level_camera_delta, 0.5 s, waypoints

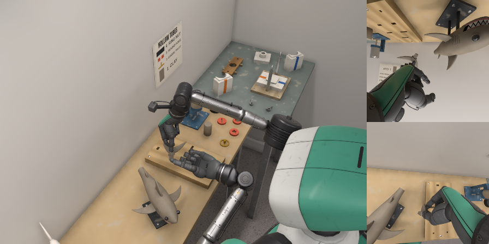R -54 886 794, 9 85 -52, -52 49 70, 0, tips 15 37 125, 16 54 126, 7 45 63, -10 42 56, -22 42 51. L -28 815 670, -91 -42 3, 27 -64 -72, 16, tips 15 -25 124, 15 -68 126, 6 -44 75, -10 -40 66, -21 -39 59. Base. Camera 1056, 0 69 72, 100 1 0

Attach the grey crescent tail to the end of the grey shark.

R519474466481512497500t502514495i502486495m500500500r500500500l500500500 L555586549476513526501t500500500i500500500m500500499r500500500l500500500 B500500500
